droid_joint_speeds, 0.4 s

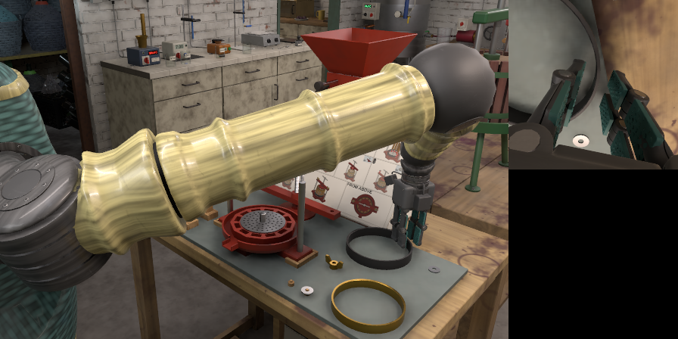R joints 114 44 36 80 -63 -59 -28, 843 -454 45, 0 0 -100, 75 -67 0, 30. Torso joints 631. Base. Camera -211 -692 652, 77 50 -39, 55 -84 0

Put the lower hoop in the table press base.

[-0.03, -0.01, 0.00, -0.01, 0.00, 0.02, 0.00, 0.74, 0.001, 0.000, 0.000, 0.000]
